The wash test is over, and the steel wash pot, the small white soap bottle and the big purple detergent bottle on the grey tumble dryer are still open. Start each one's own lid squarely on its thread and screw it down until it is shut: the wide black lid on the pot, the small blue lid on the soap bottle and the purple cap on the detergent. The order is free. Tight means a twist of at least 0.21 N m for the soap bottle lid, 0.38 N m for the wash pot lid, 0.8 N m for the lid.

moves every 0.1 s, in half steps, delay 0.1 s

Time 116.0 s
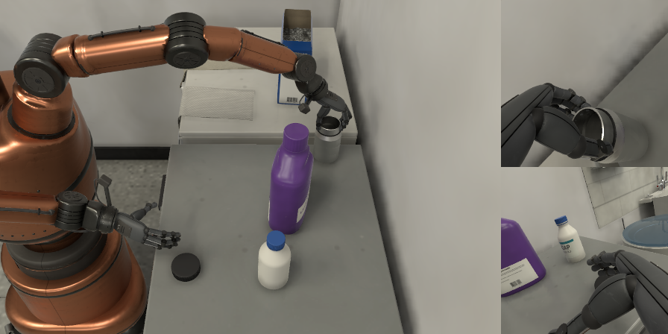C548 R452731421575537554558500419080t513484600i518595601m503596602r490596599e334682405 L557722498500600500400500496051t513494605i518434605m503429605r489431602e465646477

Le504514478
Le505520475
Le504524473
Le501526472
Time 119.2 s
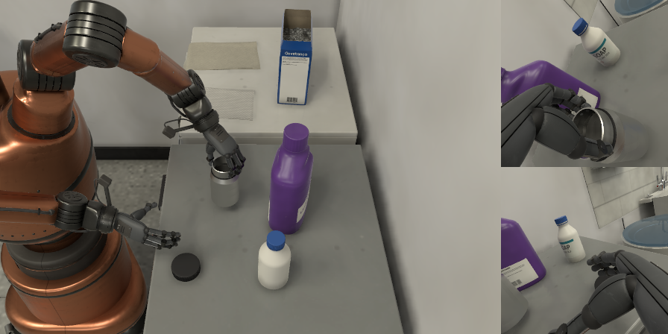C548 R452731421575537554558500419080t513484600i518595601m503596602r490596599e334682405 L483717450500600500418500557051t513495605i518434605m504429605r489431602e432613431

L469506455498510501500
L481512474
L491518487500502500500
L495522496
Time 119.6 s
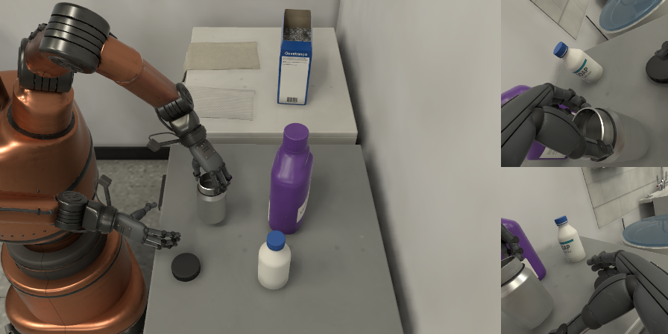C548 R451731421575537554558500419080t513484600i518595601m503596602r490596599e334682405 L477719439500600500423500564051t513495605i518434605m504429605r489431602e427612426

L498520501
L499510503
hold
hold
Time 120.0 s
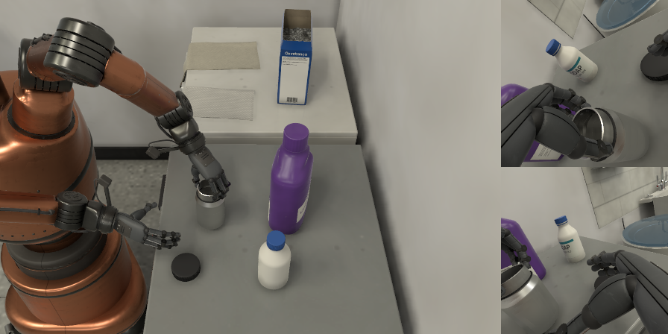C548 R452731421575537554558500419080t513484600i518595601m503596602r490596599e334682405 L476723439500600500423500564051t513495605i518434605m504430605r489431602e428617423

hold
L500498500
hold
L500500500t500485499i499507499m500505499r501503500
Lt500499500i500501500m500501500r500501500
Lt500502500i500498500m500498500r500498500
Lt500504500i500496500m500496500r500495500
Lt499509500i500486500m500488500r500487500
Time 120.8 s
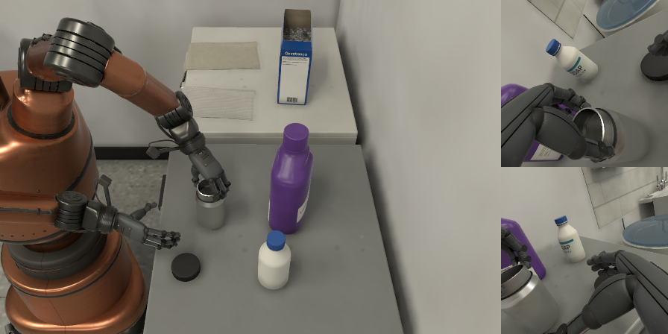C548 R451731421575537554558500419080t513484600i518595601m503596602r490596599e334682405 L476723438500600500423500564055t514497605i518433605m504428605r489430602e428617423

Lt499514498i500477498m500484500r500482500
Lt499510498i499479497m500487500
Lt500504499i499491499
Li500500501
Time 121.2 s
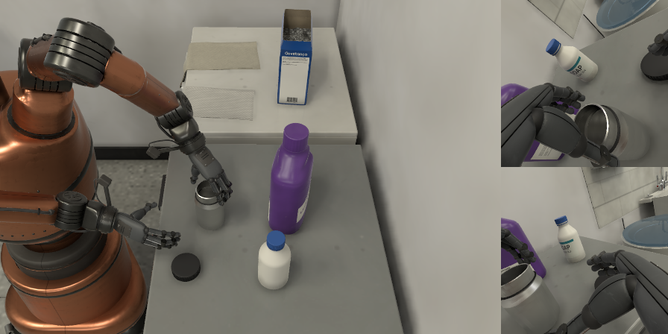C548 R451731421575537554558500419080t513484600i518595601m503596602r490596599e334682405 L476723439500600500423500564081t513509604i518410603m504413605r489413602e428617423

hold
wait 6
L500498500
hold
L500492500
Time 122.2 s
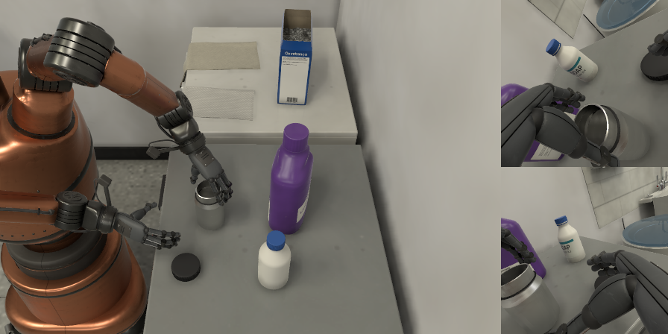C548 R451731421575537554558500419080t513484600i518595601m503596602r490596599e334682405 L476723439500600500423500564081t513509604i518412605m504412605r489412602e428617423

L500478500
L500458500t500502500i500499500m500498500r500498500
L498436496
L492446481500490500500
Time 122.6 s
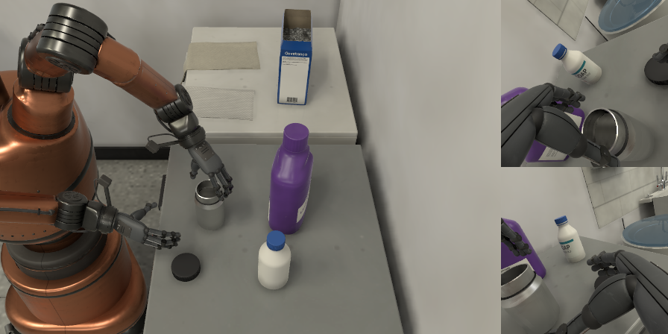C548 R452731421575537554558500419080t513484600i518595601m503596602r490596599e334682405 L476717438500600500423500564081t513510603i518411604m504411605r489411602e426612426

L479486452500474500500
L473526428502462499500
L471548420502460499500
R504502503 L469558421500460500500e417574408
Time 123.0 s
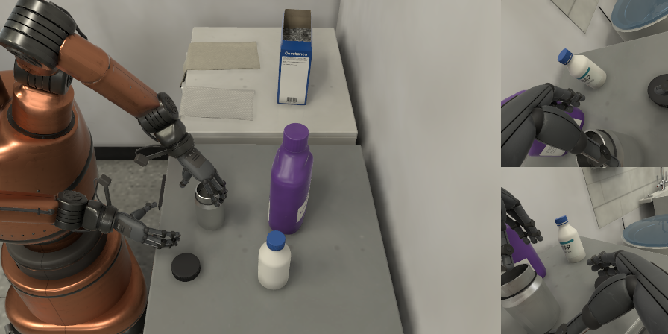C548 R451731421575537554558500419080t513484600i518595601m503596602r490596599e334682405 L472716427500600501412499547081t513511603i518412604m503410605r489410602e413607423

R513504511 L469562424500458500500e405588410
R527508522 L470562426502460499500e408588429
R546512532 L471560429501462497500e422576451
R551514536e555506536 L477550440499468498500e443558469
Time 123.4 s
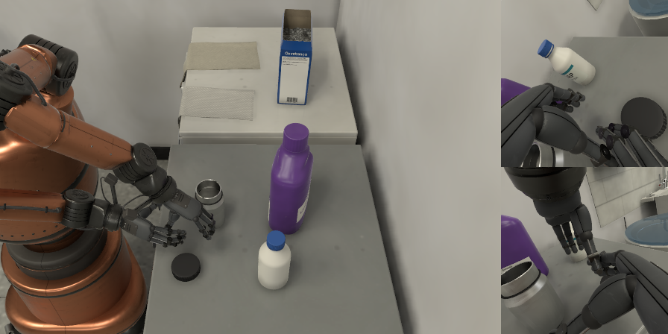C548 R456733424576537554558500418080t513484600i517596600m503596602r490596599e337683407 L466729410500600501402499518081t510510603i518412605m504410605r489410602e395624405

R545506542e554492533 L477538449498478501500e464538483
R536498547i506495503e545484526 L477528456497488499500t523511501
R496498500498498501500i508492505e496500497 L500496504500502500500t533516503i500501500m500502500r500502500e500498500
R490494498i509490506 Lt542522504e501494502
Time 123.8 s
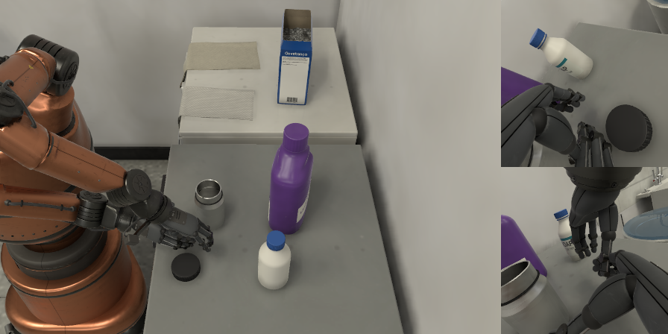C548 R460736424579534551554503416080t513484600i511601596m502597602r490596599e343685412 L466734406499600502400499505069t482492599i518412605m503410605r489410602e390631401

Ri507490506 L498498501500500496500t538518499m500502500
Ri505492504 Lt529511496r500501500
Ri505492504 Lt526512496i500497499
Lt522513495i500495498m500498500r500498500
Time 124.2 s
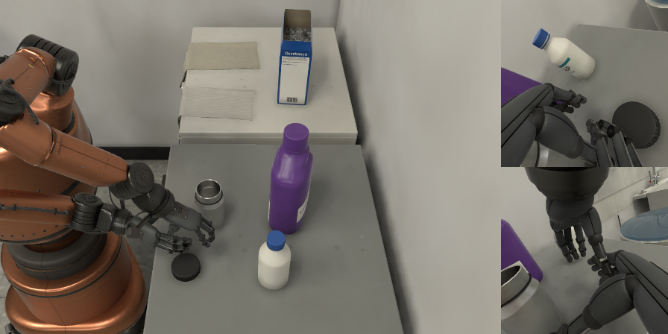C548 R458735421579534551553503415080t513484600i518596600m503596602r490596599e341686410 L467732408499600502400499507080t509507604i518416606m504412605r489412602e391630401

R509498525496494502500 L494496494t521512494
Ri503493503 L496488500t520512495
L496478502
Ri501495502 L496470500t517511495e484478508
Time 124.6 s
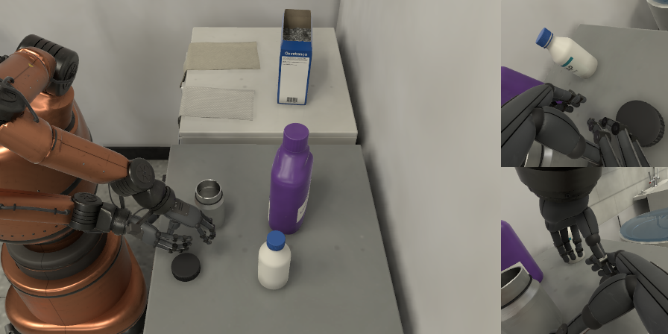C548 R459735421579534550553502415080t513484600i521594602m503596602r490596599e341685410 L467731410499600502400499507081t514510604i518415605m503410605r489410602e391630402

Ri500496502 L495458496t514511495e483466516
R505506518 L495448487t512510495e492446527
Ri499498501 L495440478
R505506518i498500500 L492442472t513507497
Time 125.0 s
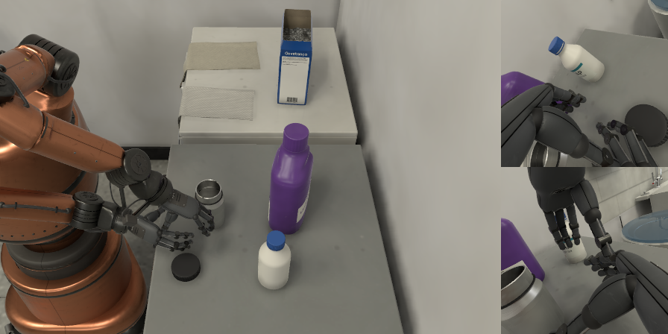C548 R459735423578536552555502416080t513484600i521590603m503596602r490596599e341685410 L467722409500600502400500508081t517515602i518415605m503410605r489410602e388624404

R507502512498498501500i497503498e514492506 L491468475500496500500t497497501
R514504522496496502500i497505498e524484512 L489498472498494501500t489492504
R525506539496496500500i498504498e543480525 L489518470498494501500t488492504
R535510554494494501500e553484535 L489526472497496499500t492494502
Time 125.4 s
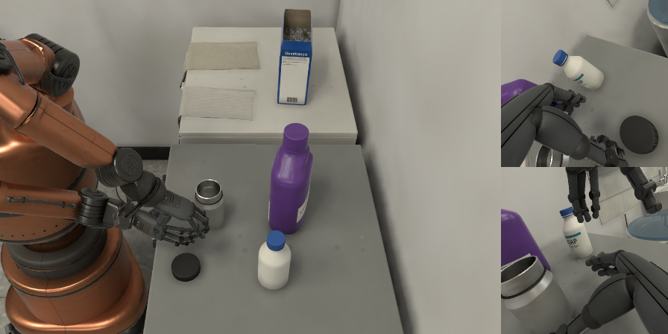C548 R462736427576537553557501418080t513484600i518594602m503596602r490596599e345683412 L464718403500600501400500504081t519515602i518414605m503410605r489410602e388615410

R540512554495494503500e556490542 L491532478t496497501
R540512545498496501500t500504502i500497502m500496502r500496502e555490548 L492536484499498498500
R539510536t500508503i500494502m500497501e550492551 L495538491
R537510528t500503502i500497502m500497502e541502548 L497540495
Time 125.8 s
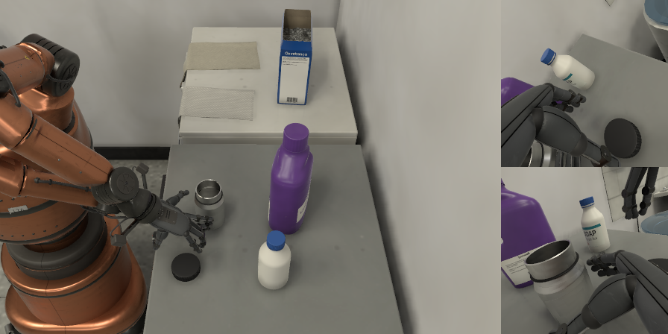C548 R470739438574539555560499420080t513485601i518594602m503594603r490595600e356681421 L463725398501600500400501503081t513511603i518414605m503410605r489410602e386622406

R530508523t500509503i500492503m500497501e532508539 L498540501498500501500
R521508518t500522503i500486504m500493501r500495501e523504531 L500540504e491550480
R510504510t501531502i499480504m500491501 L499534503e491546482
R504500503t500493498i500505498m500501500r500501500 L499528503e491534487
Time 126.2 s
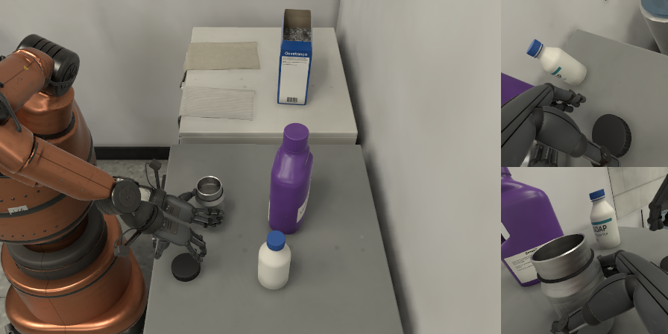C548 R476741443574539555560499420074t513499605i518584606m503589604r490590601e363681430 L462734398501600499400501503081t513511603i518414605m503410605r489410602e384632401

Rt500485497i500510497 L501516502e496520493
Rt500482496i501511496 Le501510497
Rt500491498i500505498r500501500
Rt500499499i500499500m500501500
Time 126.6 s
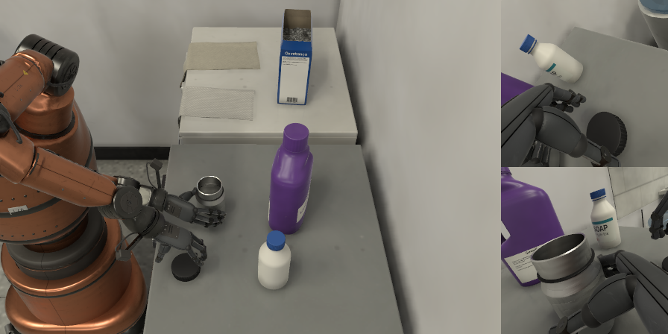C548 R476741443574539555560499420080t513486602i518593603m503591604r490592601e364681431 L463737398501600499400501503081t513511603i518414605m503410605r489410602e384637399

Rt500502501
hold
L498500501
hold
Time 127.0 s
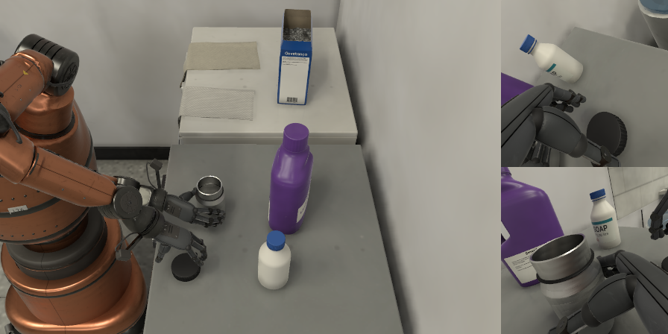C548 R476741443574539555560499420080t513487602i517589604m503592604r490592601e364681431 L463737398501600499400501503081t513511603i518414605m503410605r489410602e384637399

Ri500504498
Ri501504497
Ri501504497
Ri501504497
R498498501t500502501i500501500m500498501r500498501 L502508504
R496494500502500499500 L503522510501498502500
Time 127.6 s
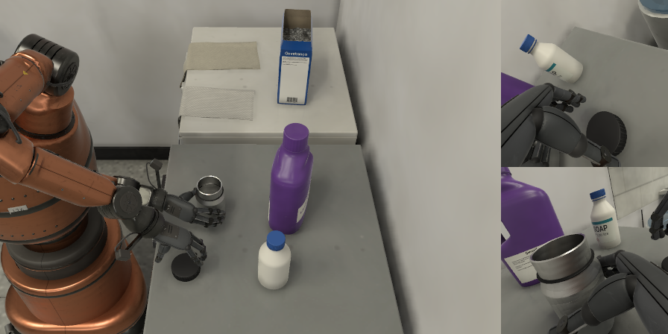C548 R476741443574539555560499420080t513487602i518590604m503592604r490592601e364681431 L462737398501600499400501503081t513511603i518414605m503410605r489410602e383637399

R496494500 L504534512
R496496502i500499500 L502540508
L499538503
L500534500e489546492
